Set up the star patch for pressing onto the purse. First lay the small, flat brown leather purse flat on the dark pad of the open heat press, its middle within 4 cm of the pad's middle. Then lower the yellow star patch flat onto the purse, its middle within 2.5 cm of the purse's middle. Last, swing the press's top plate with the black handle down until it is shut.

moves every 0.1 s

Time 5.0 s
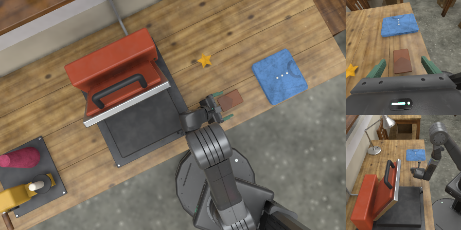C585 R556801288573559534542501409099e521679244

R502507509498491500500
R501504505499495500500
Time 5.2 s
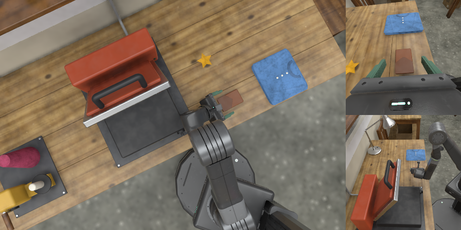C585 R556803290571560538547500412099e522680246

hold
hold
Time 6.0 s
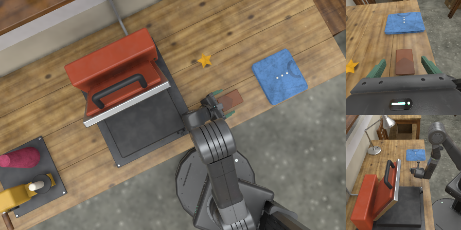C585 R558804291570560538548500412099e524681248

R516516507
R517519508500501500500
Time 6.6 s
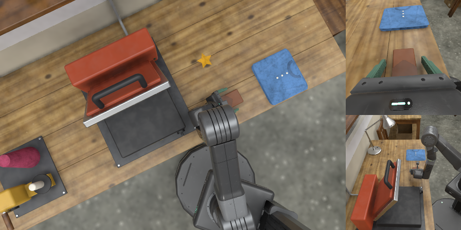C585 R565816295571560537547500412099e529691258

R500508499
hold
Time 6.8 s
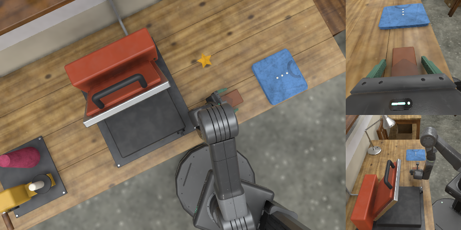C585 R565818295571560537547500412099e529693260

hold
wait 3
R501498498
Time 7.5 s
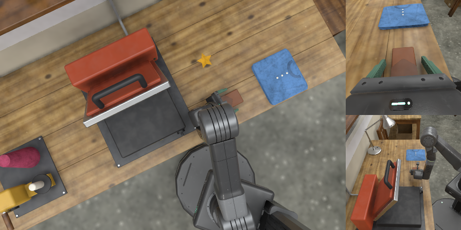C585 R565818295571560537547500412099e529693260

hold
R500500499500500500460
R500500499500500500460
R500499499500500500460
hold
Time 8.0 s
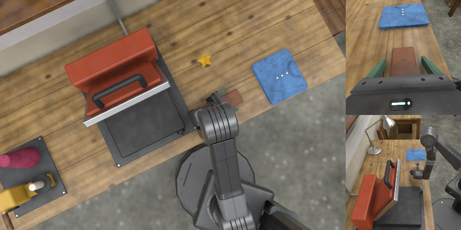C585 R565818295571560537547499412099e529693260

hold
R500500499500500500460
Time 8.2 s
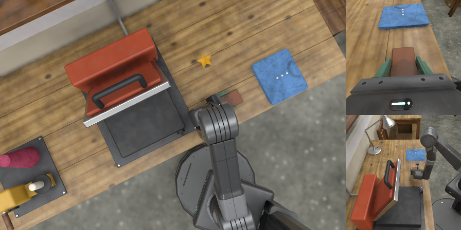C585 R565817295571560537547499412069e529693260

R500500499500500500490
R500500499500500500490
R500497499500500500490
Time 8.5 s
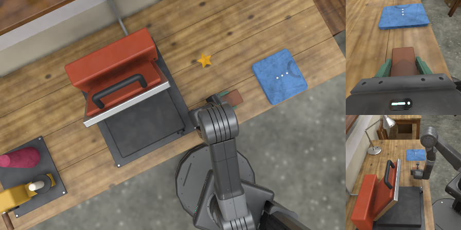C585 R565817295571560537547499412069e529693260

R501490499
R499481499
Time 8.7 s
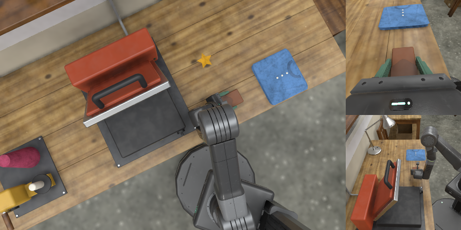C585 R565816295571560537547499412069e529691259

R491473499501498501500
R480469498501495500500
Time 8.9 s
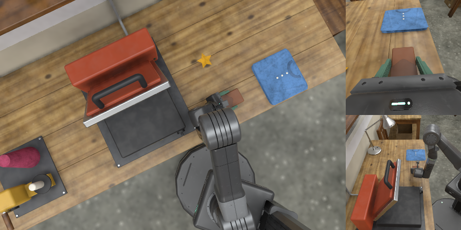C585 R563810295570561538548500412069e529687255

R466470497500491500500
R456473496500489500500
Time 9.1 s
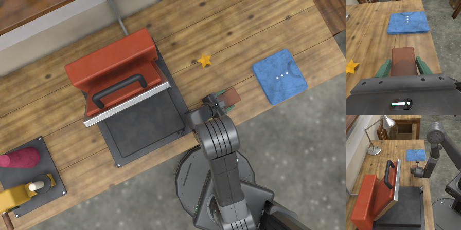C585 R556804294567560542553500415069e525681248

R451477496500488500500
R450480496500487500500
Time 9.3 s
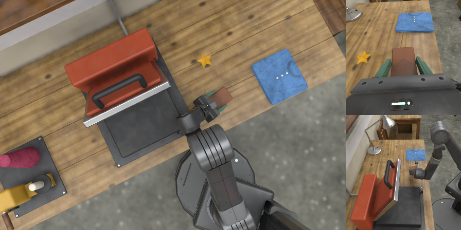C585 R546799294563560548561500420069e520677242

R449482495500486500500
R448483494500486500500
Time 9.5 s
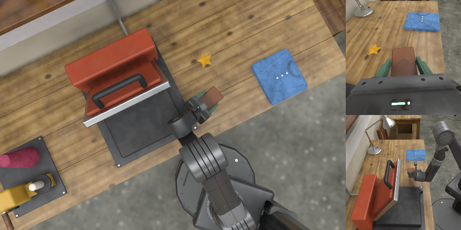C585 R535795293558560555568500427069e515674236

R447485494500486500500
R447488493500486500500
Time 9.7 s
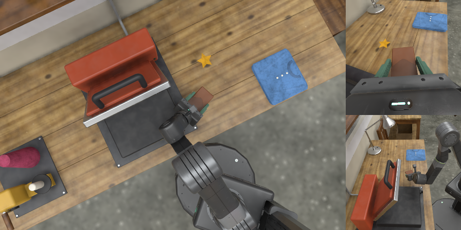C585 R523792292552560560576500435069e511672230

R447490492500486500500
R446493492500486501500
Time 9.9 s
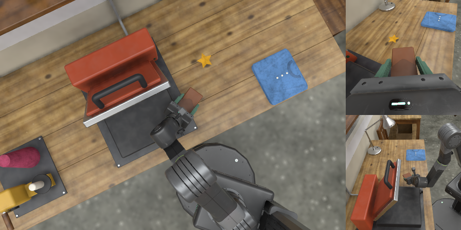C585 R512790290546560565582499443069e507671225

R446495492500487501500
R446497491500487500500
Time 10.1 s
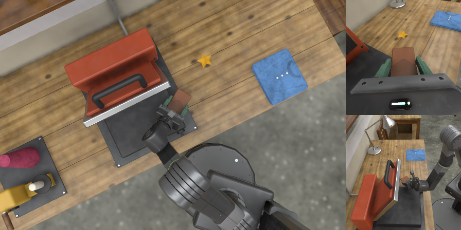C585 R500789289539560569587500451069e503671221

R446498490500487500500
R446499490500487501500
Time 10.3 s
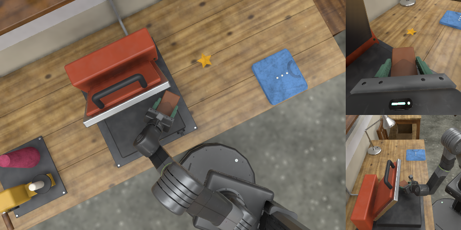C585 R488789287532560573592499460069e499672218

R447501490500487501500
R449504490501487500500
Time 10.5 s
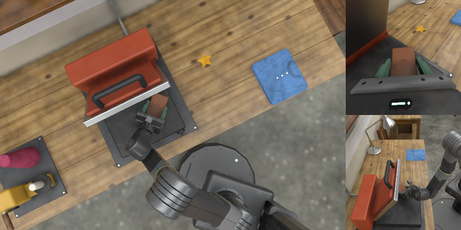C585 R476789285525560576595500469069e495673215

R456506491501489500500
R464507493500492501500
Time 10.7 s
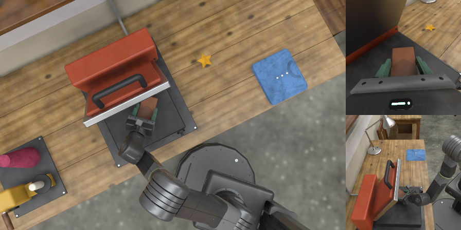C585 R466790283519560578597499477069e491676214

R475507495499494501500
R483506496500495500500
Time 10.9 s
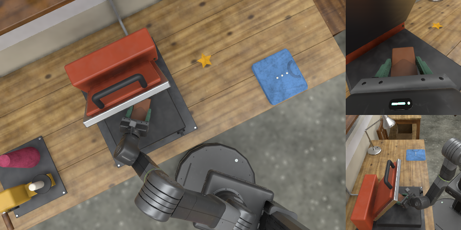C585 R460792282515560578598500481069e488677213

R492502497
R498500498
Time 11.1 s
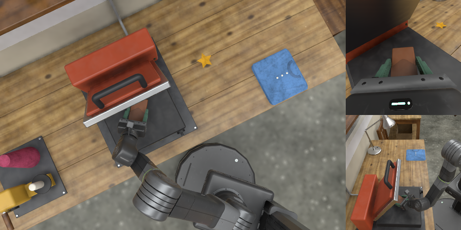C585 R458793281513560579599500483069e487678213

hold
hold
hold
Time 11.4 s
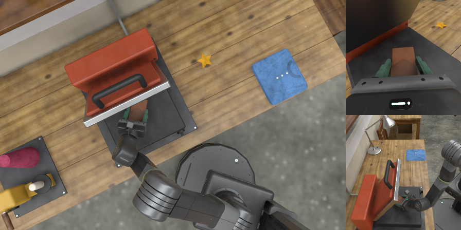C585 R458793281513560579599500483069e487678213

R501506500
R500513500
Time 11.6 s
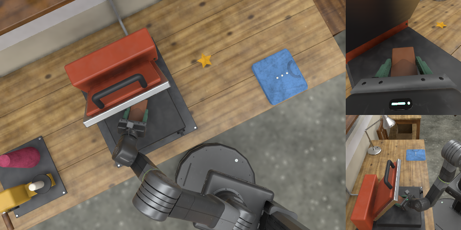C585 R458794281513560579599500483069e487679213

R500515501
R501512500
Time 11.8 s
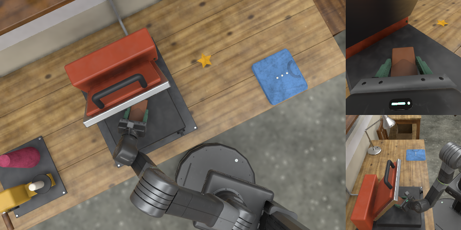C585 R457797282514560579599500483069e485681215

R501509499
R501506499
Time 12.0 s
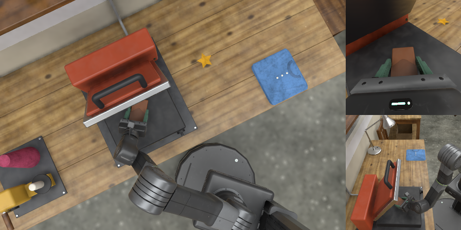C585 R457800281513560579599500483069e484683216

R501503500
hold
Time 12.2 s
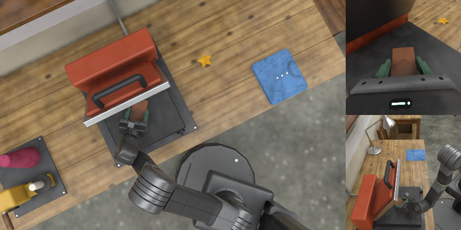C585 R457800281514560579599500483069e483683216

hold
R501502500500500501519
hold
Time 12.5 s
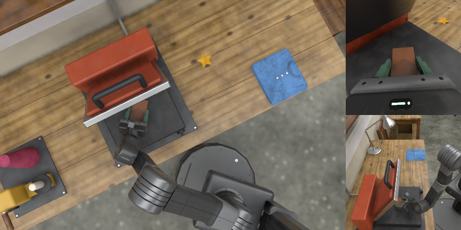C585 R457800281513560579599500483069e483683216

hold
hold
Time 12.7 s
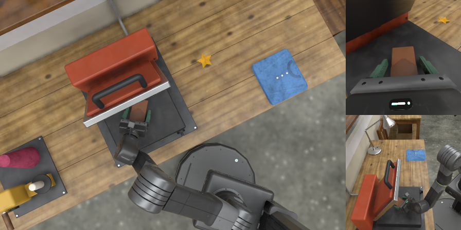C585 R457801282513560579599500483088e483684216

hold
hold
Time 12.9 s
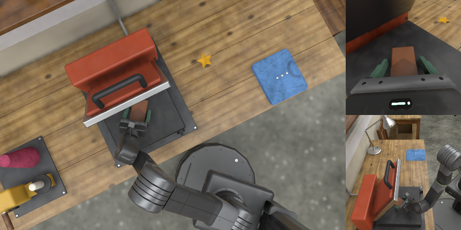C585 R458801282513560579599500483088e483684216

R500493499
R500484498
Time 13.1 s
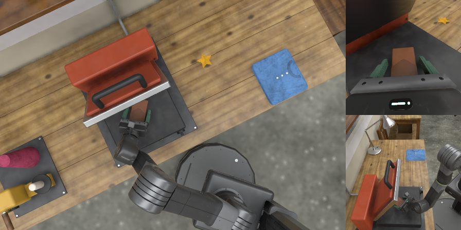C585 R457799282513560579599500483088e484683216

R506476502500501500500
R516473509
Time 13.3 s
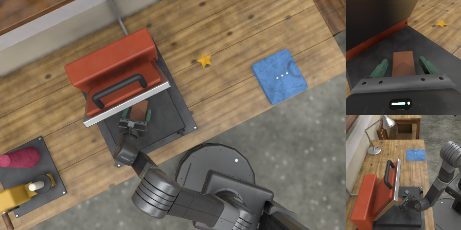C585 R459794283514560579598500483088e487680214

R528478518501502500500
R538487524501503500500
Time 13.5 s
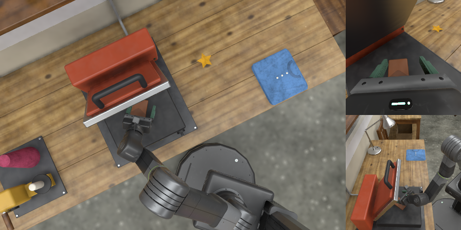C585 R466789287515560579598500481088e492676215

R543494528501503500500
R545499529502503501500
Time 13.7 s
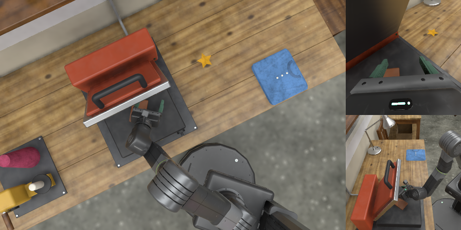C585 R475789293517559579598501479088e497674220

R545501529
R545503529501502500500
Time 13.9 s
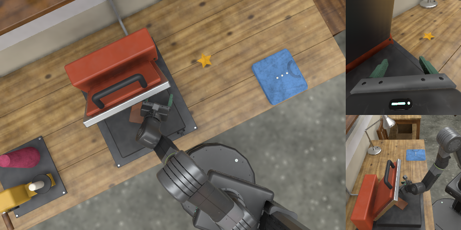C585 R485789300517558579597501478088e503674226

R545505529500503500500
R544507529
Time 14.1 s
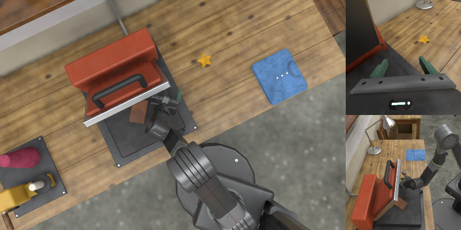C585 R494791306519559579597501475088e509674231

R543508530500502501500
R541510531499502500500
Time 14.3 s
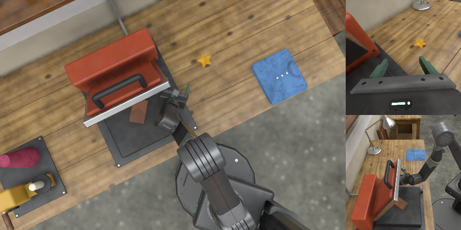C585 R503793313520559578597502474088e515675237

R539512532498501500500
R538514533498500500500
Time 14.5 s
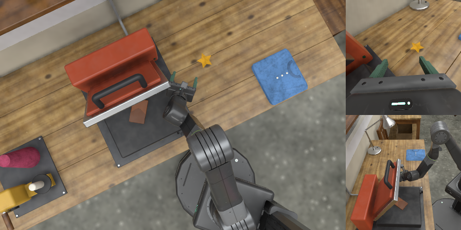C585 R512796321520560577596501474088e521678243

R538515533498499500500
R537515532498499500500
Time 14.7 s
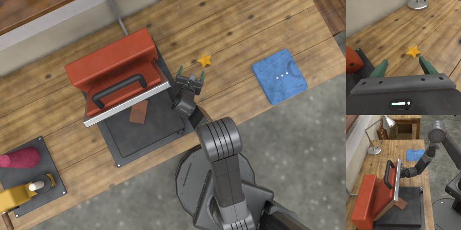C585 R520800328520562576597500474088e528681249

R534514529498500500500
R529513524498499501500
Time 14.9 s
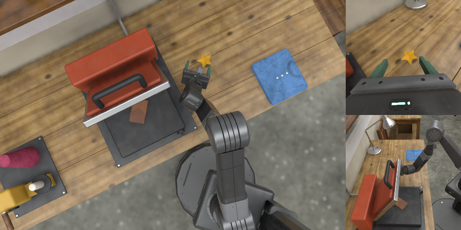C585 R527803334520563575597500475088e534684253

R523510519498499501500
R517506513
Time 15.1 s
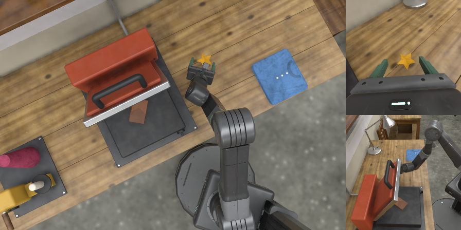C585 R531805338519564574597500475088e538686256

R510504507
R504501503
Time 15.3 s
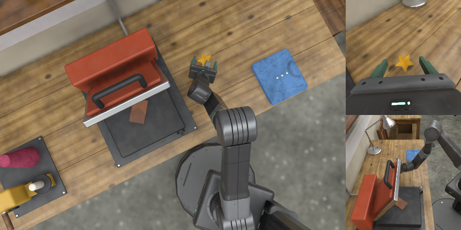C585 R533806339519564574597500475088e540687258

R501499501
hold
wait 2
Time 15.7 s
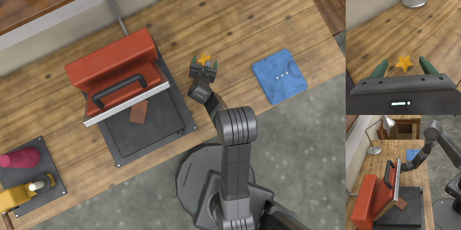C585 R533806340519564574597500475088e540687258

R502506503500500500491
R503514507
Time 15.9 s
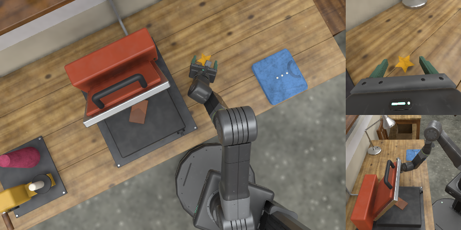C585 R533807340519564574597500475088e540688259

R503518509
R502518509
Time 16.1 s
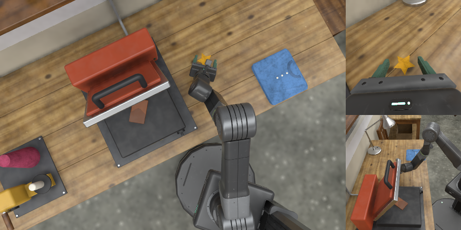C585 R534811343519564574597500475079e541692261

R502516506
R502514504
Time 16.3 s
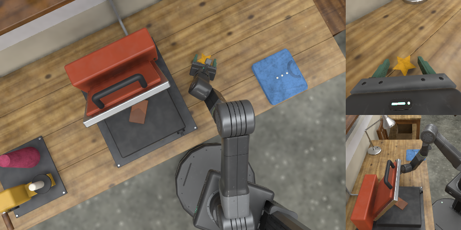C585 R535815344519564574597500475079e541695264

R501511501
R500508500
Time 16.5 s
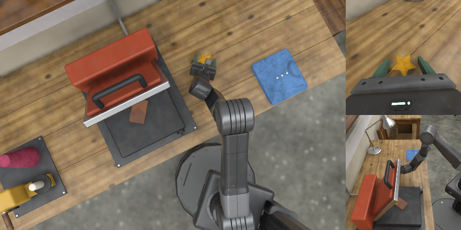C585 R535818345519564574597500475079e541698265

R500503499
R500501499
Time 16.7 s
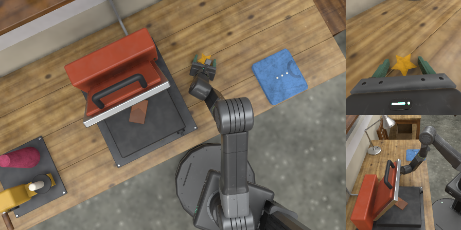C585 R535818345519564574597500475079e541698266

hold
R500500499499500500500
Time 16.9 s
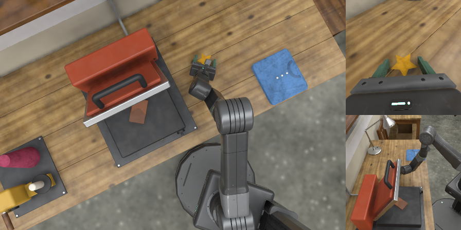C585 R535818345519564574597500475079e541698266

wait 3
R500501499
hold
hold
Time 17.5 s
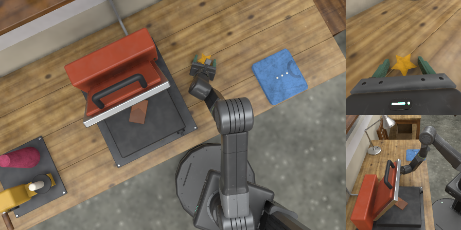C585 R535818345519564574597500475079e541698266

R500501499500500500497
hold
hold
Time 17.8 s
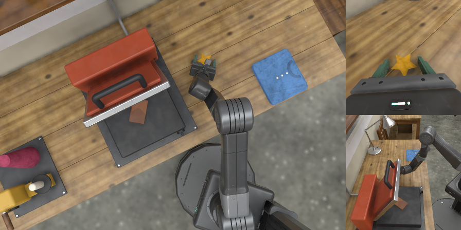C585 R535818345519564574597500475077e541698266

hold
R500501499500500500497
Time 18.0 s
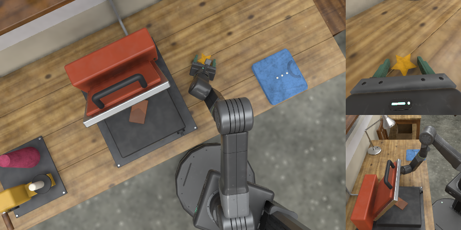C585 R535818345519564574597500475074e541698266

hold
R500501499500499500497
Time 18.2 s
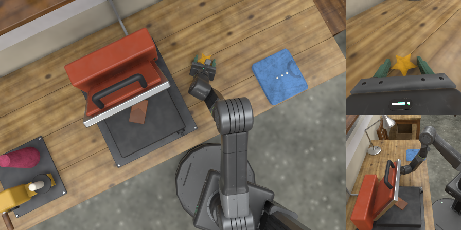C585 R535818345519564574597500475071e541698266

hold
R500501499499500500497
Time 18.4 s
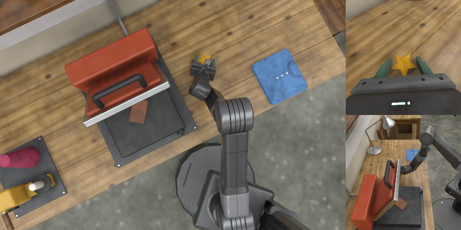C585 R535818345519564574597500476069e541698266

hold
hold
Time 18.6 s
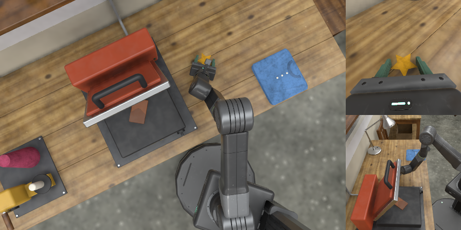C585 R535818345519564574597500475069e541698266

R501501499500500500500
hold
